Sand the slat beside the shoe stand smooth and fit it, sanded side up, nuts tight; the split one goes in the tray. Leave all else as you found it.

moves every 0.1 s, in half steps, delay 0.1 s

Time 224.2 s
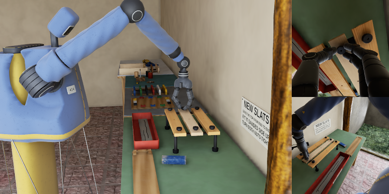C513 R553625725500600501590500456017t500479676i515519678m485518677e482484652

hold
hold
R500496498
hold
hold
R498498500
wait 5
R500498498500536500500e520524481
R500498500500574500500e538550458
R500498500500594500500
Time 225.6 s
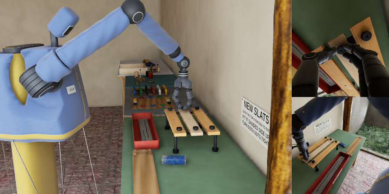C513 R553625725500600501581500441017t500479676i515518677m485518677e483486650

R500496500498596500500
R500496500498594500500
R500498502498594500500
R500498500500594500500
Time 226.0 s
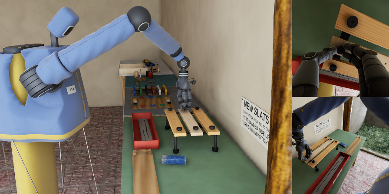C513 R554625725500600500526500404017t500479676i515518677m485517677e489495643

R500496500500594500500
R502498500500594500500
R502498500498594500500
R500496500498592500500e514528496
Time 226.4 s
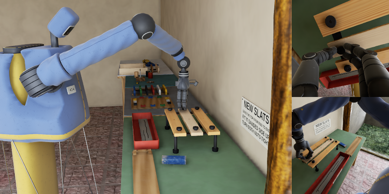C513 R554625725501600500460501409016t500479676i515518677m485518677e494503638

R502496500498590500500
R502496498500592500500
R502496498500594500500e515536490
R502496498500594500500
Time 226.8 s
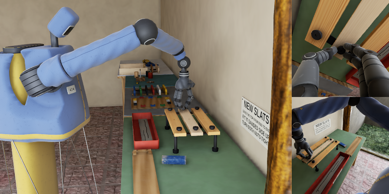C513 R554625725500600500412500453016t500480676i515518677m485518678e497509636

R500496498498592500500
R500496498500592500500e511528494
R500496498500592500500e508518497
R500496498500590500500e502504502
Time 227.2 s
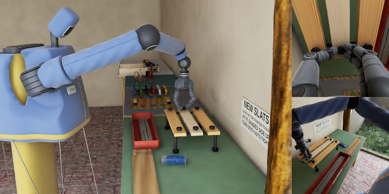C513 R554625725500600500401500517016t500480676i515518678m485519678e499516633

R500496498498590500500e501502504
R500496498498590500500e502506502
R500496498500588500500e500500502
R498496498500588500500e500500500
